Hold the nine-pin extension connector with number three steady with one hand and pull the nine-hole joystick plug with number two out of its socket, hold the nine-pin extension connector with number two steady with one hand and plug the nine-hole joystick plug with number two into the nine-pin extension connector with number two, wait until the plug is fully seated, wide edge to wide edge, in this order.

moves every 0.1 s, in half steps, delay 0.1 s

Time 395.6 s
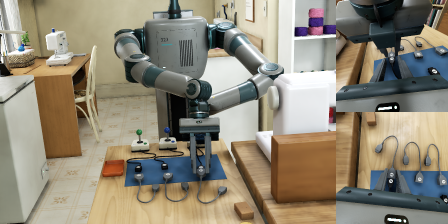C515 R517636555496592460400500509029e467563649 L518633566492547412400499508040e598583661

R501506490492486500500 L507458541
R501508488492484500500 L512452545500500500530e530474502
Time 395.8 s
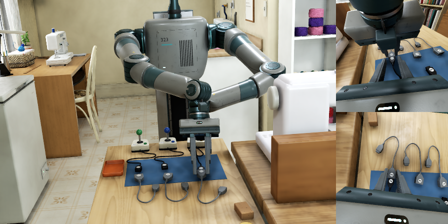C515 R517636554498591458400500505029e466564649 L518630569492547412400499508040e600582661

R503510490492486500500 L520444547e538468505
R502508494494488500500 L526440549e540464505
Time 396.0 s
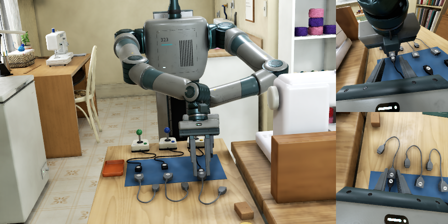C515 R518637553500590456400500501029e464564649 L520626573492547412400499508066e602580662

R501506498 L528440547
R498502499498496499519 L525446543
